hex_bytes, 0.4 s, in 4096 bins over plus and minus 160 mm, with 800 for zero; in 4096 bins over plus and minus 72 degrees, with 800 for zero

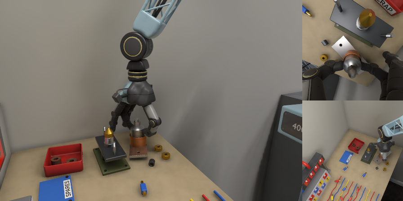R -42 306 655, 0 100 -1, -77 0 64, 38, tips 0 -33 159, 30 95 176, 0 28 160, -30 95 176. Camera 368, 0 29 96, 100 0 0

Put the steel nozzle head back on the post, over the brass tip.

8008027EC800800800D9E800800800800800800800800800800800800
